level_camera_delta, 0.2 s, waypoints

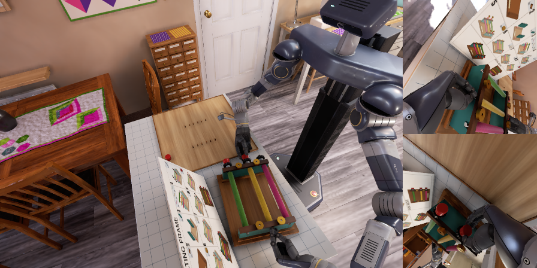R 120 769 509, 17 0 -99, -17 98 -3, 23, tips 15 28 124, 24 67 125, 6 64 125, -10 43 56, -22 42 51. L 177 768 187, -28 9 96, 72 -64 27, 0, tips 16 -50 121, 25 -50 125, 5 -44 122, -10 -43 57, -22 -41 52. Base. Camera 1715, -8 76 65, 99 10 0

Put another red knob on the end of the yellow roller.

R500500500500500500504t500498500i500503500m500503500r500500500l501500500 L500500500t503477488i495514494m499507495r500500501l500501501 B500500500
